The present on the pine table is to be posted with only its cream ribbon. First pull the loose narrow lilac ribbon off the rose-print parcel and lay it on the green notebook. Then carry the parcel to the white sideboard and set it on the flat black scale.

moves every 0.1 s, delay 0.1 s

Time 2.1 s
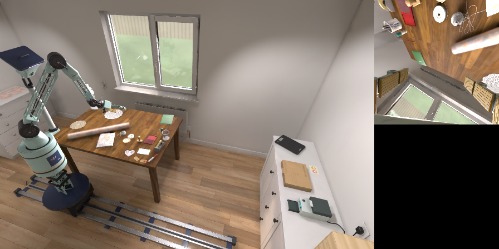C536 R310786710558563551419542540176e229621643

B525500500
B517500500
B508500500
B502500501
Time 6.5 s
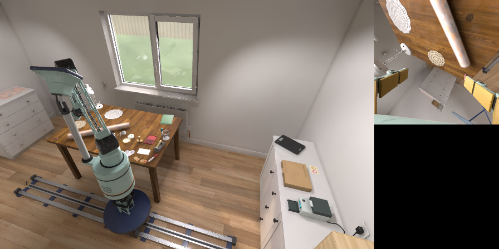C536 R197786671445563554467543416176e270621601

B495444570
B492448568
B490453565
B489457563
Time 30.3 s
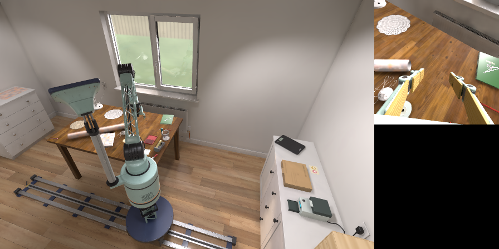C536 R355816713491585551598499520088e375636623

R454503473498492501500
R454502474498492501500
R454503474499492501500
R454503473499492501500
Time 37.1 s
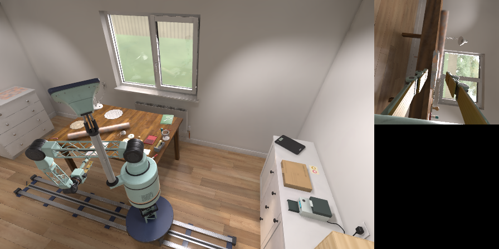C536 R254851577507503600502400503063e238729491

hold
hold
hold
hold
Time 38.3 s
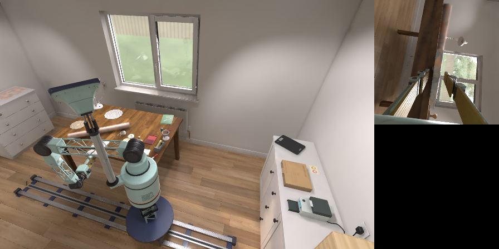C536 R255853595506500600500400500052e236736509

R500500509
R500500503
hold
R500500500499500500462
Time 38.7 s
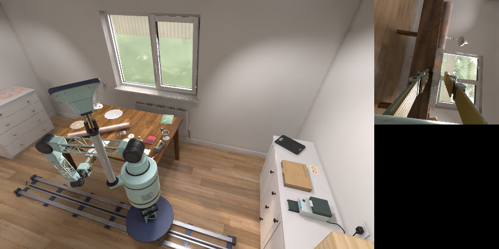C536 R255853599505500600500400500052e237736515

hold
R500500500500500500500
hold
hold
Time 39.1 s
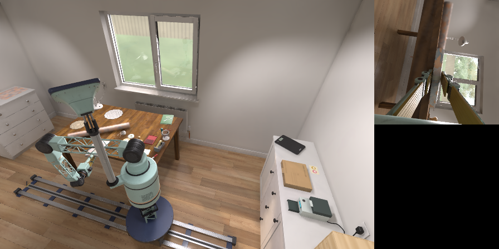C536 R255853599505500600500400500024e237736515

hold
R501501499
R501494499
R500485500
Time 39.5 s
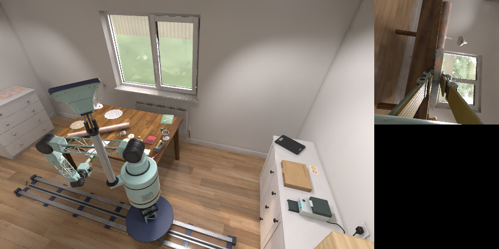C536 R255852599505498600500400498021e237737515

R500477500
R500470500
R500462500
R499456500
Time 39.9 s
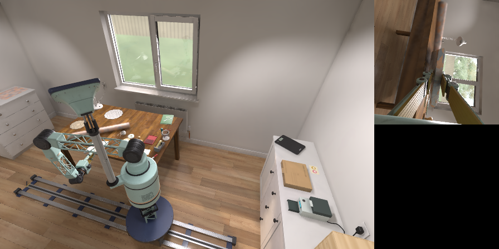C536 R255842599504501600500400501023e238725515

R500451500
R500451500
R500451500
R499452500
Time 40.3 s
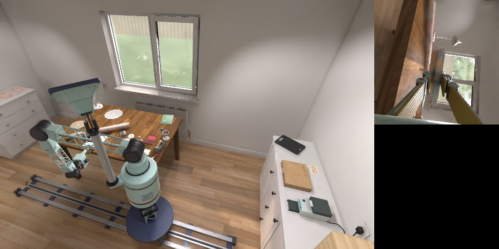C536 R255821599504502600500400502023e242704515

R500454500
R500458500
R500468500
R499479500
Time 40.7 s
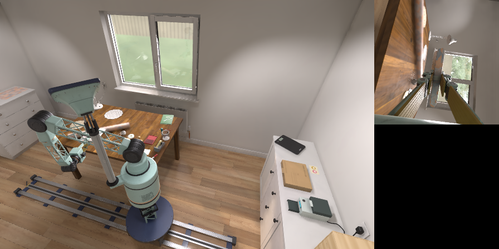C536 R255802599505502600500400502020e249683514

R500490500
hold
hold
hold
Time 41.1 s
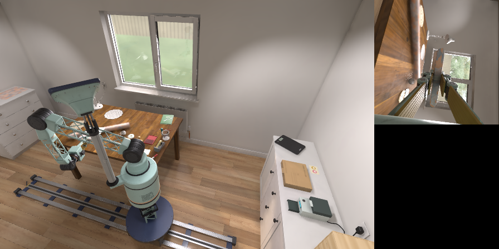C536 R255798599505501600500400501019e252679514

hold
hold
hold
hold
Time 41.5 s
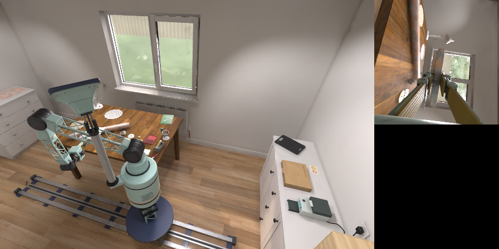C536 R255798599505500600500400501019e251679514

R500499500501500500500
hold
R500500500
hold
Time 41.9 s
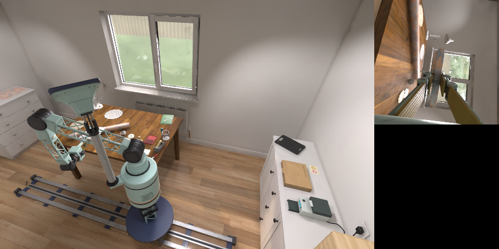C536 R255798599505500600500400500019e251679514

hold
hold
hold
hold
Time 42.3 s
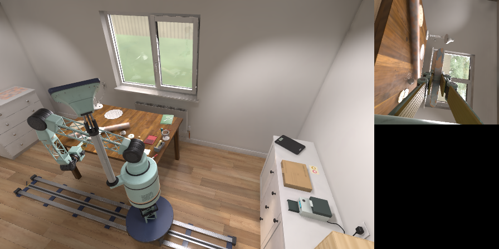C536 R255798599505500600500400500019e251680514

B499500499
B497498495
B495495488
B492492481
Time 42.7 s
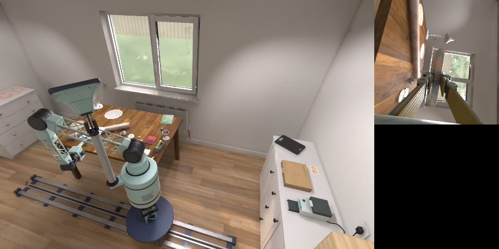C536 R257798599506500600500400500019e252680515

B489489474
B486485468
B483481462
B481478456
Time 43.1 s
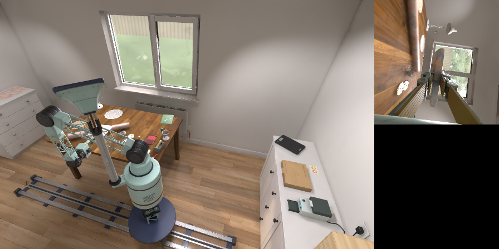C536 R273798610515500599500400500019e259680524

B479474450
B477470444
B475465440
B474460436
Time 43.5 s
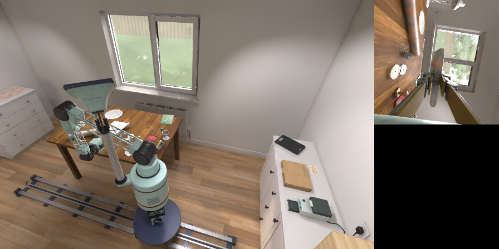C536 R307798625530500595500400500019e279680542

B474454431
B475450427
B476446424
B478441422
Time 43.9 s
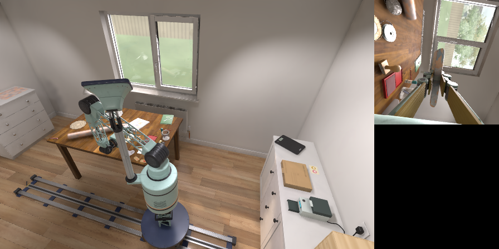C536 R359798640549500587500400500019e313680564

B481437419
B484435418
B487432417
B492430416
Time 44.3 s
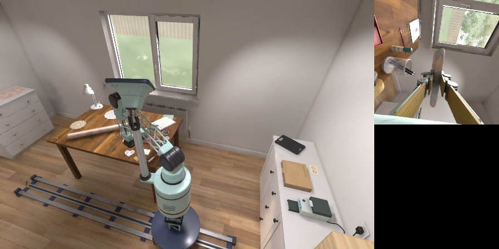C536 R427798648569500572500400500019e362680585

B497431416
B501432417
B505433418
B509435419
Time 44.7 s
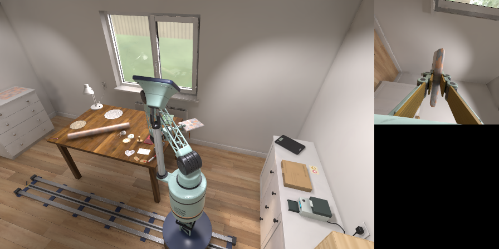C536 R500798646585500553500400500019e421680600

B513438421
B516443424
R499500500501500500500 B517447427
B518452431
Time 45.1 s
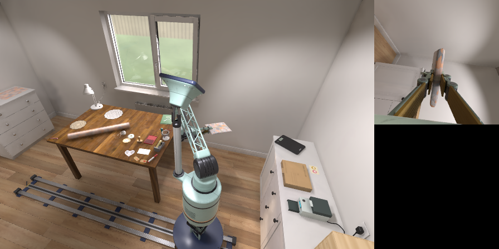C536 R568798633595500531500400500019e481680606

B520457435
B521463439
B520468444
B518472450
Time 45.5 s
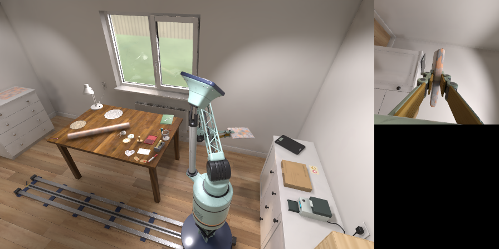C536 R619798617599500513500400499019e530680606

B516476455
B515480461
B513485467
B511488474
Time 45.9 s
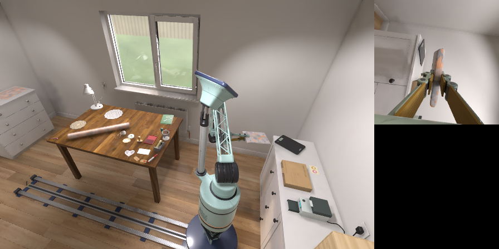C536 R651798602600500500500400499019e564680603

B508492481
B505495487
hold
hold
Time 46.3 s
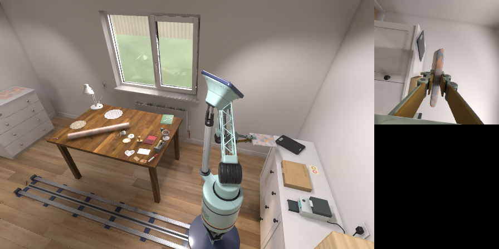C536 R663798596600500494500400499019e579680601

hold
hold
hold
hold
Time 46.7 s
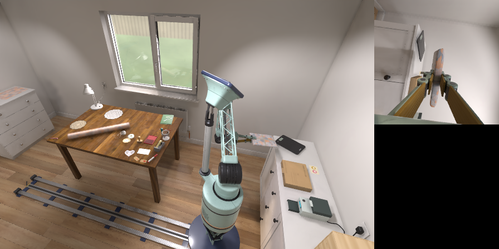C536 R663798596600500494500400499019e579680601

hold
hold
hold
hold
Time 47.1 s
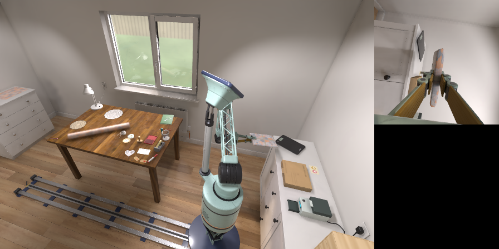C536 R663798596600500494500400499019e579680601

hold
hold
hold
hold
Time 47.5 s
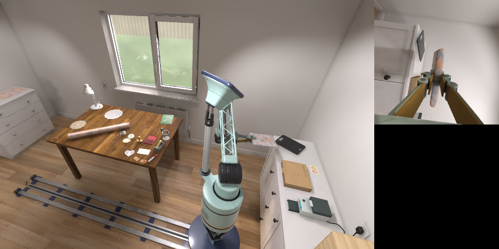C536 R663798596600500494500400499019e579680601

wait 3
R510500503
R522501506
R536503510500501500500
R544503514
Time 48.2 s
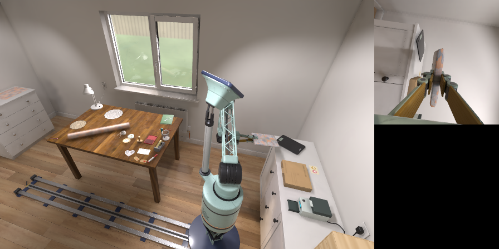C536 R670798598600500493500400500019e583680601

R550504515500500500500
R552504515
R552504516
R552504515500498499500
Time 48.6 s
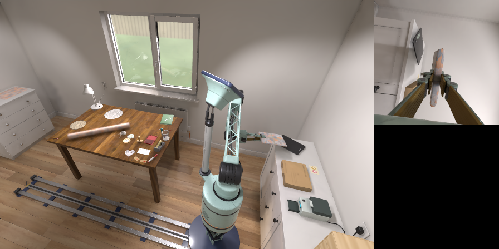C536 R691800605600500490500400500019e601682599

R552504515500499499500
R553503516
R552503516500499500500
R552504515
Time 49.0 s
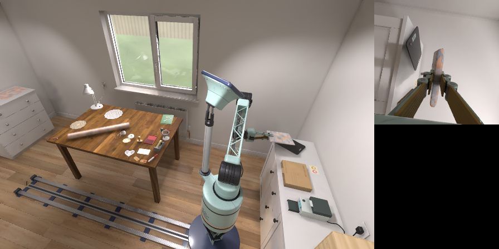C536 R714801611599499489499400500019e619686596

R552504516
R552503516500498500500
R550503515
R546504514500498500500
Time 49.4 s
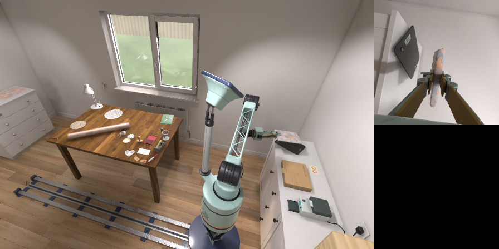C536 R737803618599500487500400500019e634692592

R536503511
R524502508
R512500504
R503500501500499500500
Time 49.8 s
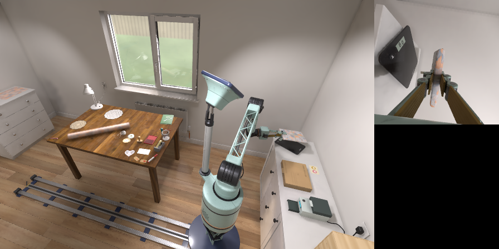C536 R751804622599500488500400500019e643696590

hold
hold
hold
hold
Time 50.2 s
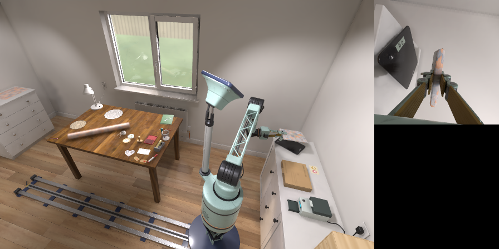C536 R751804622599500488500400500019e644696589

hold
hold
hold
hold
hold
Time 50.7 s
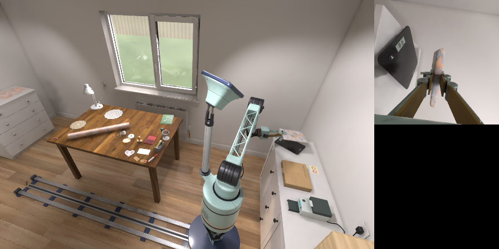C536 R751804622599500488500400500019e644696589

R500500501
hold
R503504499500500501500
R509511497501499503500
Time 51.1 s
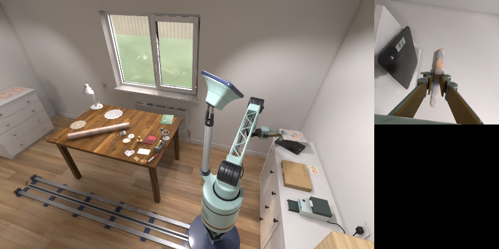C536 R751804622599500488500400500019e644696589

R516520496501499505500
R520528496501499508500
R519531496501499507500
R513529497500498505500
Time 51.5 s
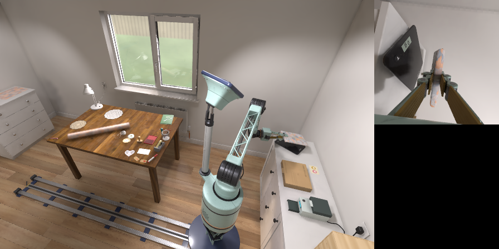C536 R757813621599508489508400498019e648699588

R506526498
R502523498
R501515500
hold
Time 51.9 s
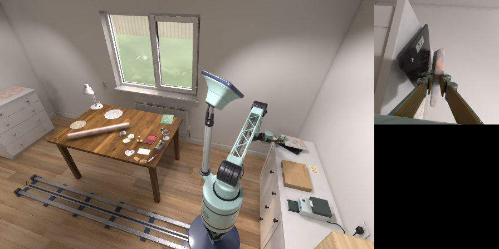C536 R760824620599512490512401499019e652706588

R500501500
hold
hold
hold
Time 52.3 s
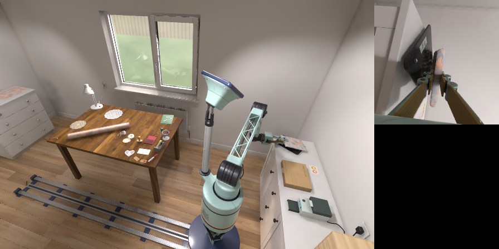C536 R761826620599512490512401498019e653707588

R501500500501501504510
R502501499501501508517
R503502499501500511500
R504502499501499513526
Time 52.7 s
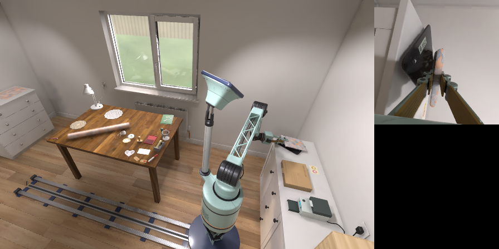C536 R761826620598517490516401497022e653704587

R504498500501500513500
R504498500501500513512
R504497499501500515500
R503495498502500517513
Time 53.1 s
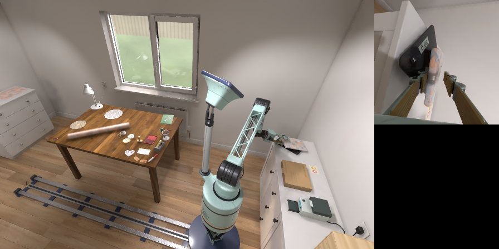C536 R763827620594533490533406496057e654693582

R499497500502500517500
R494499501502500516500
R489499502501500513500
R485499502501500511500
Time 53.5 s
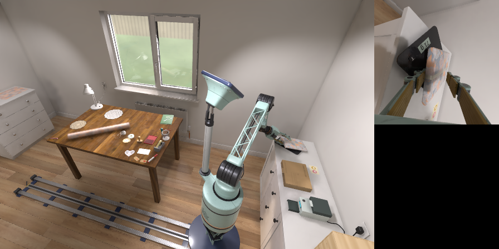C536 R762825619584553491553415494070e655680575

R481501502501500509500
R477499501501500506500
R472492502500500504500
R469483503
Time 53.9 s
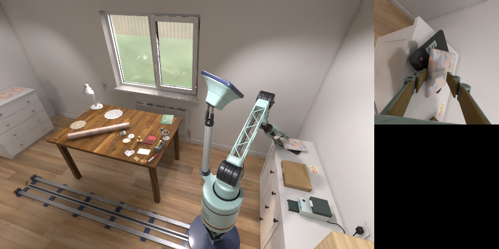C536 R754825620577563492563422493070e652673573

R466474503
R466467503
R468465503
R472467502
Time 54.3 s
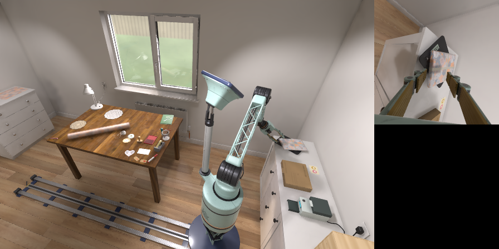C536 R740815622576564493564423493070e642662572

R479475502
R486482501
R494492501
hold
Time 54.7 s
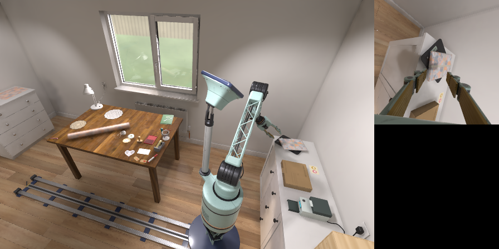C536 R730804622576565493564424493070e633652569

hold
hold
R500500500
hold
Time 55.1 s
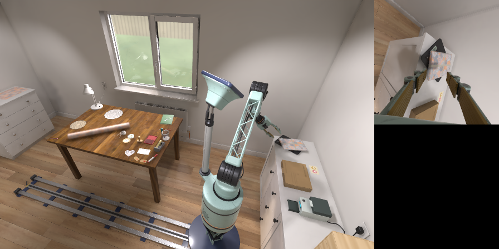C536 R730803623576565492564424493070e633652569

hold
hold
hold
hold
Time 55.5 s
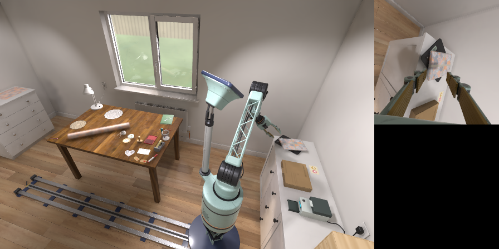C536 R730803623576565492564424493070e633652569

hold
hold
hold
hold
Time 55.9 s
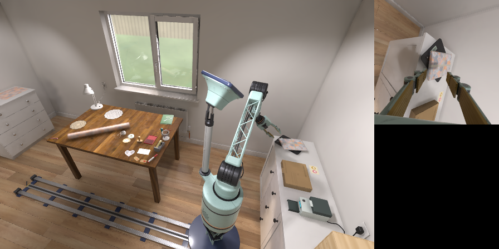C536 R730803623576565492564424493070e633652569

done
